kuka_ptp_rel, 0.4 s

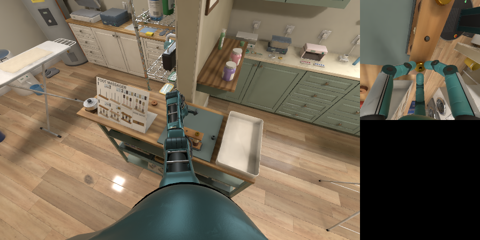R joints -11 43 54 -19 -77 -137, 612 86 168, -18 11 -98, -83 51 21, 23, tips 0 -19 153, 17 10 153, -18 11 152. Torso joints 841. Base. Camera 104 9 888, 60 7 -79, 12 -99 0

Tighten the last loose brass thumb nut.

PTP_REL {A1 -0.58, A2 1.16, A3 -2.91, A4 -5.73, A5 -5.42, A6 18.71}
GRIP(18.2)
SET_thumb({thumb_x 0.0, thumb_y -2.8, thumb_z -0.2})
SET_index({index_x 1.4, index_y 1.2, index_z -0.5})
SET_middle({middle_x 3.2, middle_y -2.3, middle_z 0.1})
